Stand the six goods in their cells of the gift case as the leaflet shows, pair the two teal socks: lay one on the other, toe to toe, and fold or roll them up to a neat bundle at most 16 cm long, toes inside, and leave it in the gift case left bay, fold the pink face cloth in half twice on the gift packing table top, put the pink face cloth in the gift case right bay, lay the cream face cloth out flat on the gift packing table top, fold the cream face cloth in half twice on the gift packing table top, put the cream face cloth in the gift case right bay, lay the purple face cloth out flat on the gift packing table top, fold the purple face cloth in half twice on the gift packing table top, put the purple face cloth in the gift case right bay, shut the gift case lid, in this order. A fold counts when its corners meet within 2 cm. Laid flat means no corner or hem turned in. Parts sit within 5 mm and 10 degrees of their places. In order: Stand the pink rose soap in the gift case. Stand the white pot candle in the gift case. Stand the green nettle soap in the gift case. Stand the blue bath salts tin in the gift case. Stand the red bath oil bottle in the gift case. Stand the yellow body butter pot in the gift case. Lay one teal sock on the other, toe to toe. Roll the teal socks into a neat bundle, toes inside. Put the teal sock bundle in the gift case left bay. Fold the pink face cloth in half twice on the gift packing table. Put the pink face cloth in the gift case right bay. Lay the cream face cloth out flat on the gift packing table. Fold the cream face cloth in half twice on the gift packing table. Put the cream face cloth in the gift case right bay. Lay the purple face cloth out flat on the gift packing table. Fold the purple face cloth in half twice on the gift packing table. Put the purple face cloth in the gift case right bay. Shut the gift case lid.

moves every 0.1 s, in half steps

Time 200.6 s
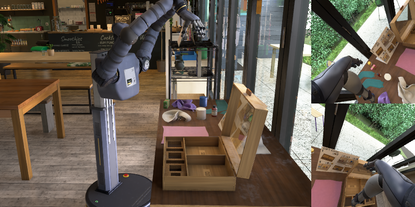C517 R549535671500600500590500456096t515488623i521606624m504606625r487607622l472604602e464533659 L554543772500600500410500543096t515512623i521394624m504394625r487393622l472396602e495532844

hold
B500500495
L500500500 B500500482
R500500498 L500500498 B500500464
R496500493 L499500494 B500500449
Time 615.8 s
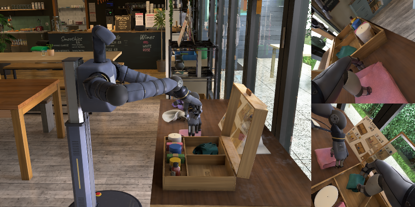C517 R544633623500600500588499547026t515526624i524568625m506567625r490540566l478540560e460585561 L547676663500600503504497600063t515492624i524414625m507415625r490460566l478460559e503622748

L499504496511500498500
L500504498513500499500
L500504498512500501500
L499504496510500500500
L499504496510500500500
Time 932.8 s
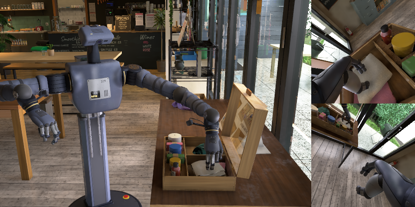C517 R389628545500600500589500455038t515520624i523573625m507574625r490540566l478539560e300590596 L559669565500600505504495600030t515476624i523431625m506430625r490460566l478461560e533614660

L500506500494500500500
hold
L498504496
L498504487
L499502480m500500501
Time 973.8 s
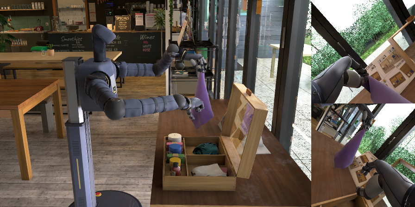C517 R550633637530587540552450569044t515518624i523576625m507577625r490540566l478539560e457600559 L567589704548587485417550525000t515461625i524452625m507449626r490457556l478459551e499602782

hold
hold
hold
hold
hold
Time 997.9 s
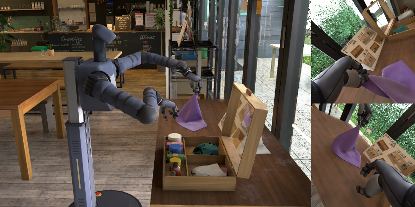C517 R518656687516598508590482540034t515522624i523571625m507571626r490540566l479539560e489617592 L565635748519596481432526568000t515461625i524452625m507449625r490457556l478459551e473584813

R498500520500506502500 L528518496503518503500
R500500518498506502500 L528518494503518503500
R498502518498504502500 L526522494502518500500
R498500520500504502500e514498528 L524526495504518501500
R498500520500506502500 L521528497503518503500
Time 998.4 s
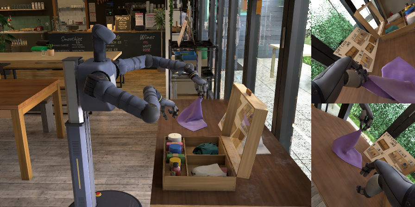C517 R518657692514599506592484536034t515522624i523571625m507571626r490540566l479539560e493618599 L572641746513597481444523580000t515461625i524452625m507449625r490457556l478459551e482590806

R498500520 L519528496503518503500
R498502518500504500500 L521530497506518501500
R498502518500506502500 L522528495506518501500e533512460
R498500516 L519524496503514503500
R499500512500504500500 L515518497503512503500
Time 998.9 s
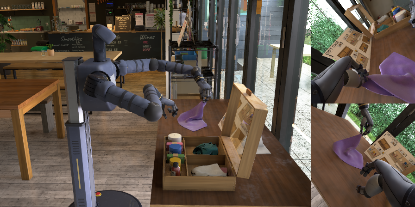C517 R517657697513599505594486532034t515522624i523571625m507571626r490540566l479539560e495619606 L578648745508598483457519589000t515461625i524452625m507449625r490457556l478459551e491595796

R500500508 L509514498502508500500
R499500506 L504508499502504500500
L502504500502502500500
hold
hold
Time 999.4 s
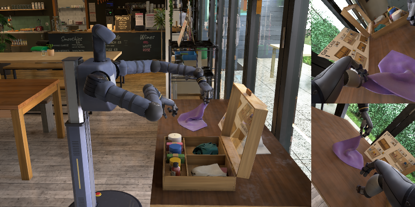C517 R517657698514599505594485531034t515522624i523571625m507571626r490540566l479539560e496620608 L579651745507599484461517591000t515461625i524452625m507449625r490457556l478459551e494597792

hold
hold
R504500509502502502500t500499500i500501500
R507502522
R511506535503504503500
R516508547505506503500 L500502502
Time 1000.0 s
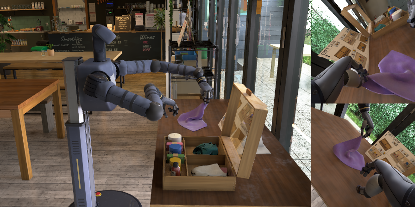C517 R519657703512599506595487529035t515522624i523572625m507571626r490540566l479539560e497621612 L579651745507599484461517591000t515461625i524452625m507449625r490457556l478459551e493597792

R521508560507506504500e511506554 L500502502500502500500
R522508568509506504500e510504564 L498502502
R523510571509508506500 L498502500
R523510571509508506500 L500504502
R523510571509508504500
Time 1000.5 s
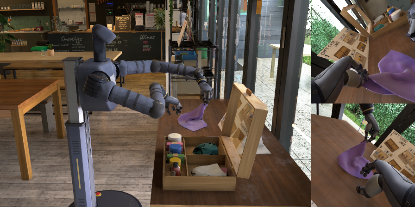C517 R525660721507599512597490522035t515522624i523572625m507571626r490540566l479539560e498623629 L579652745507599484462517591000t515461625i524452625m507449625r490457556l478459551e493597792

R523510571509508504500e498506565 L498502500
R524516569510512502500e502486564 L498502500500502500500
R526522567510516500500e500486566
R526526565511520498500e489504569 L500502500
R525530561511522498500e480514569 L500502502
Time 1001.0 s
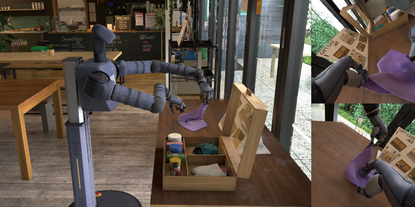C517 R531664739507598519599491510035t515522624i523572625m507571626r490540566l479539560e497623647 L579652745506599484463517591000t515461625i524452625m507449625r490457556l478459551e494598792

R521528552511520498500e480512561
R515522542509516498500 L498500500
R510516529506512499500 L498500500
R508510518504506499500
R505504507502504498500
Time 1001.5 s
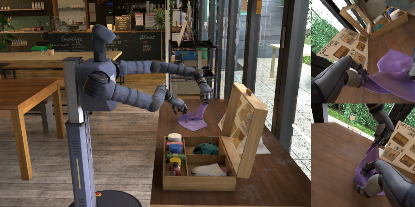C517 R536671751511596525599490494035t515522624i523572625m507571626r490540566l479539560e493625660 L579653746506599484463517591000t515461625i524452625m507449625r490457556l478459551e493598792

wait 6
R500500498
hold
R500500500
hold
R500504500 L500502500
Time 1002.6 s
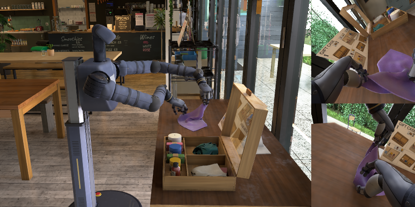C517 R536671751512596526599490493035t515522624i523572625m507571626r490540566l479539560e493625660 L579653746506599484463517591000t515461625i524452625m507449625r490457556l478459551e493598792

R500508500
R498516500 L498504500
R498524500 L496506501
R498530500 L496508501
R498530500 L498508502
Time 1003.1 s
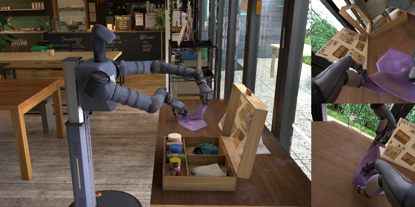C517 R536675751512596526599490494035t515522624i523572625m507571626r490540566l479539560e491628660 L578654746506599484463517591000t515461625i524452625m507449625r490457556l478459551e493599793

R498524500 L500508502
R500516500
R498508500 L498502500
R498504500m500501499
hold
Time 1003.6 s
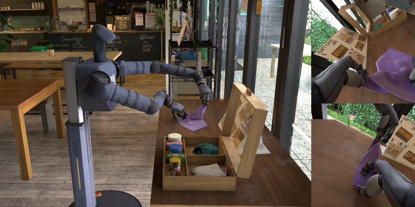C517 R536680751512596526599490493035t515522624i523572625m507572626r490540566l479539560e490630661 L578655746506599484463517591000t515461625i524452625m507449625r490457556l478459551e493599793

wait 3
R502504498t500504500i500496500m500497500
R504504499498500498500m500496500
R506504499t500505500i500495500
R508504500501502496500t500505500i500495500m500496500
R509504498i500495500m500496500
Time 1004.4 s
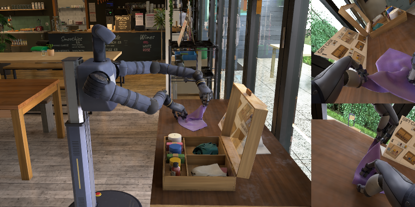C517 R537680751513596525599489494028t515525624i523568625m507568625r490540566l479539560e490630661 L578655746506599484463517591000t515461625i524452625m507449625r490457556l478459551e493599793

R507502497t500504500i500495500m500496501
R509502498498500500500t499505500i500495500m500496501
R508502500i500495500m500496500
R506500499500498502500t499504500i500495500m500495500
R506500499501498504500t500505500i500495500m500495500
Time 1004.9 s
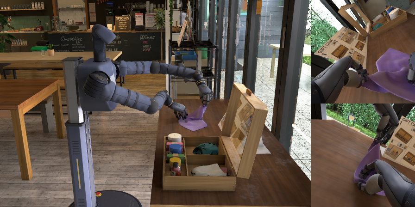C517 R539680751513596525599488494014t515532625i523559625m507561625r490540566l479539560e490629661 L578655746506599484463517591000t515461625i524452625m507449625r490457556l478459551e493599793

R508500500501498506500t500505500i500495500
R508498500500498508500t500505500i500495500m500495500
Rt500505500i500495500m500496501
R500500500502500502500t500506500i500494500m500496501
Rt500507499i500494499m500495500
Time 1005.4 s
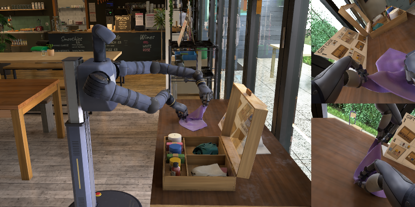C517 R540679751508596526600493495004t515535625i524554626m507555626r490540566l479539560e491629661 L578655746506599484463517591000t515461625i524452625m507449625r490457556l478459551e493599793

Rt500509499i500493498m500494499
Rt500505498m500495499
Rt501514496i498494498m499495497r500500499l500500499
Rt501522492i496491496m498491495r500500497l500500497
Rt502528490i495489496m498489494l501500497
R500502500r500500497
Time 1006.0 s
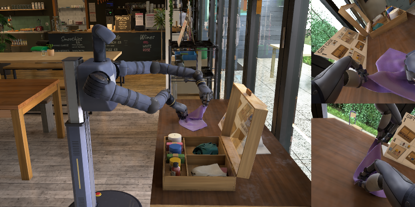C517 R540679751508596526600493495001t515536626i524551626m506553626r490540564l479539557e491629661 L578655746506599484463517591000t515461625i524452625m507449625r490457556l478459551e493599793

Rt503527490r500500497l501501498
Ri497488495l501500498
R500498500r500500497l500500498e504492499 L500498500
R498490498498498500500r500500497l500500498 L500492500
R495476495497494497500l500500498 L500486500498500500500
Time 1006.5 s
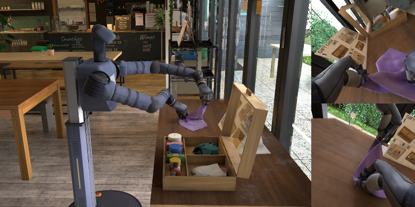C517 R540679751508596526600493495001t514536626i523551626m505554626r490540560l479539555e492627661 L578655746506599484463517591000t515461625i524452625m507449625r490457556l478459551e493599793

R491458494495490495500r500501497l500501498 L500478500498498500500
R490446490495490493500l500501498 L498472500498496500500
R489440485494488490500 L498466500498496500500
R488440479494484490500r499501499l500501499e522470466 L500464500498494498500e493478511
R490442471493482492500l500501499e524468456 L500466498497492497500e491476512
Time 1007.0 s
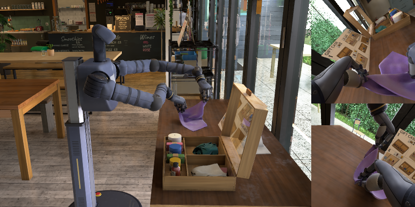C517 R537664747512597522599486507001t514536626i523551626m505554626r490541557l479541552e496622654 L578647746508598483460519589000t515461625i524452625m507449625r490457556l478459551e491595795

R492446463495482493500r499501499e522472448 L498470498496490499500
R496450454495482493500r500502499e519476441 L499472496496488499500
R500454447495480495500e517476432 L499470494497488497500
R503456439495480495500e514476427 L499472494498488498500
R506456436495482493500e511472425 L500472492498488500500
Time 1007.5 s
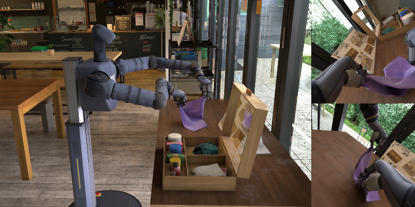C517 R536652736514597520595481523001t515537626i523551626m505553626r490543556l478542551e501615637 L578640746511597481452522585000t515461625i524452625m507449625r490457556l478459551e488590799

R509458434495482493500e507470424 L500474492496490499500
R510460435495480495500 L501476494497490497500
R512462435495480495500 L500476492497488497500
R516460438495482495500 L500472490497486497500
R517460442495482493500 L500474490498486498500
